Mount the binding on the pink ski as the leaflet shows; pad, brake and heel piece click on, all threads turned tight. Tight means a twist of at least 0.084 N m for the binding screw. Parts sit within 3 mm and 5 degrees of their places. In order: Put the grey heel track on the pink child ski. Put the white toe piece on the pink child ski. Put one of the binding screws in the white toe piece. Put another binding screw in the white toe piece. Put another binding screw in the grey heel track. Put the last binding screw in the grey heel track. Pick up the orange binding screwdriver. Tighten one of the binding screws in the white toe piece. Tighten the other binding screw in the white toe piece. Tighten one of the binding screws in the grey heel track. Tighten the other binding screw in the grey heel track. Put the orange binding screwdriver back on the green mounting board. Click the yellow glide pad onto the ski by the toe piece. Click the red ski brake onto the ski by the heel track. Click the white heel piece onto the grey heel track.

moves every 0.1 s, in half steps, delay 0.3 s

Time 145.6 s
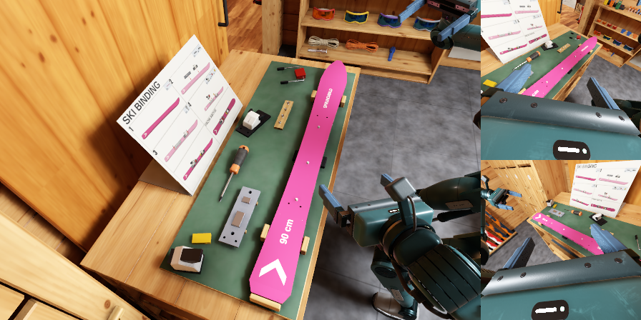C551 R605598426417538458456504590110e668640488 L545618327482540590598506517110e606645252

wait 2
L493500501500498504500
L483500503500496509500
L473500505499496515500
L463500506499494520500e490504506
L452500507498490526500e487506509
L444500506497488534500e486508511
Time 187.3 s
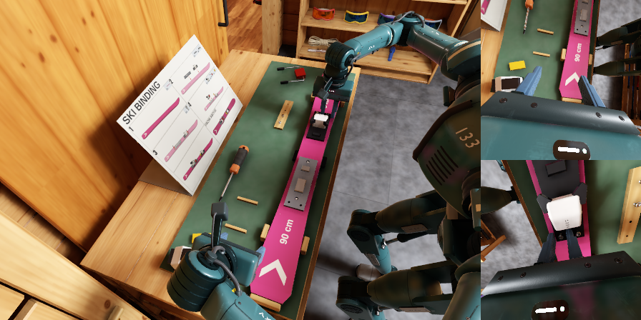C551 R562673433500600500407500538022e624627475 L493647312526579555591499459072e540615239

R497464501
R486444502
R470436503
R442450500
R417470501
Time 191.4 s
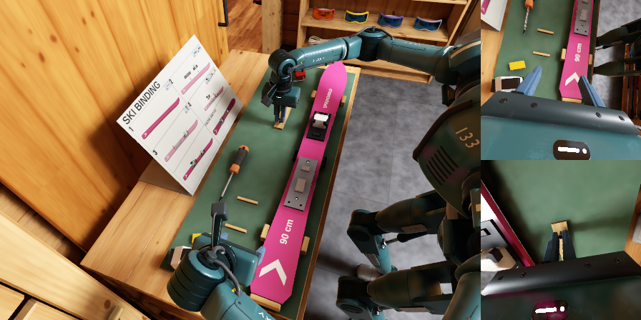C551 R523675433500600500407501538008e593629461 L493647312526579555591499459072e540615239

R495486406
R497494403
R498498401
R499498399
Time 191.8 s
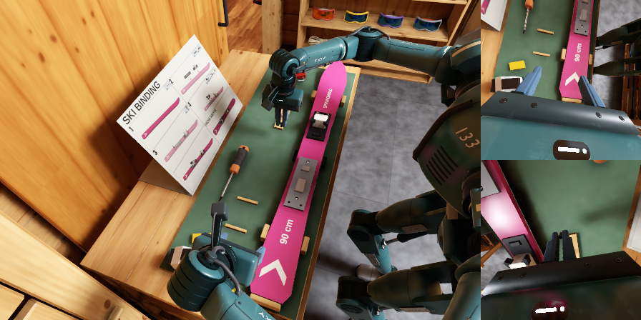C551 R523668418500600500407500538008e587627457 L493647312526579555591499459072e540615239

R498498401
R495498402
R496498400
R498498401
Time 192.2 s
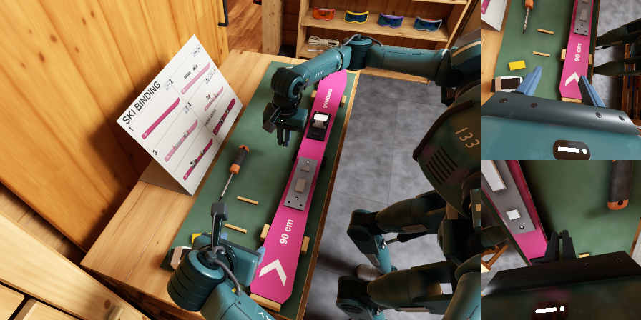C551 R522667397501600500407501538008e578627447 L493647312526579555591499459072e540615239

R498500401
R498500401
R498500405
R497502416
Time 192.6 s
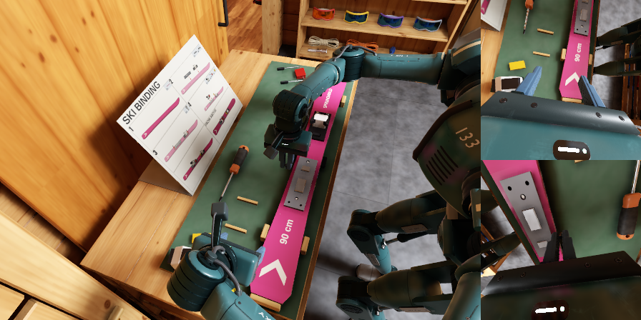C551 R522667375501600500407501538008e569627434 L493647312526579555591499459072e540615239

R498510441
R499514466
R501510485
hold
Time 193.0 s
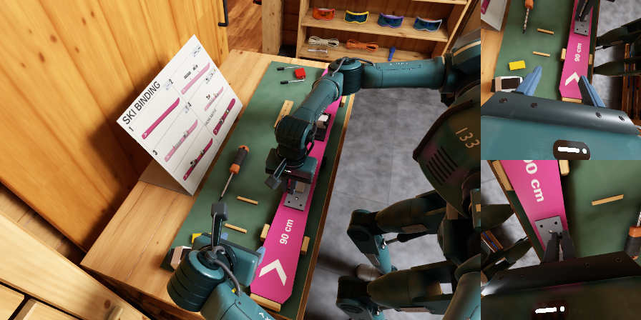C551 R522667355501600500407501538008e563626418 L493647312526579555591499459072e540615239

hold
hold
R500506500499500502500
R500510500
R499514502499500502500
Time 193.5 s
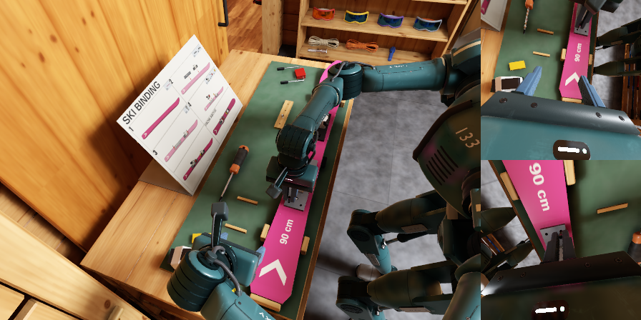C551 R522669353501600500407501538008e562626414 L493647312526579555591499459072e540615239

R499512502
R500508500
hold
hold
